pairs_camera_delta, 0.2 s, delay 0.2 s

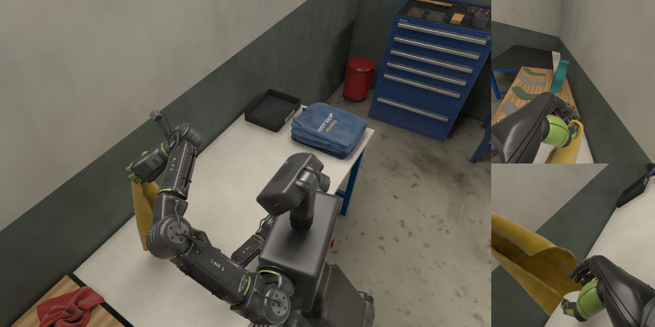R -243 291 1273, -98 1 19, 13 -72 68, 41, tips 15 19 124, 21 75 125, 4 75 125, -13 76 122, -28 78 109. L -347 14 1040, -62 17 77, 53 -64 56, 0, tips 16 -43 122, 21 -57 125, 4 -55 124, -13 -53 121, -28 -55 109. Base. Camera 1294, -6 -68 -73

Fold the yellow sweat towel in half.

R: position x=-14 y=-1 z=+4 rotation rx=+0.1 ry=+0.0 rz=-0.3 grip=+1 thumb thumb_x=+0 thumb_y=-1 thumb_z=+0 index index_x=+0 index_y=+0 index_z=+0 middle middle_x=+0 middle_y=+0 middle_z=+0 ring ring_x=+0 ring_y=+0 ring_z=+0 little little_x=+0 little_y=+1 little_z=+0 | L: position x=+0 y=-1 z=+1 rotation rx=-0.1 ry=+0.0 rz=+0.0 grip=+1 thumb thumb_x=+1 thumb_y=-10 thumb_z=-4 index index_x=-1 index_y=+8 index_z=-3 middle middle_x=+0 middle_y=+2 middle_z=-1 ring ring_x=+0 ring_y=+0 ring_z=+0 little little_x=+0 little_y=+0 little_z=+0 | base forward=+0 left=+0 turn_left=+0.0
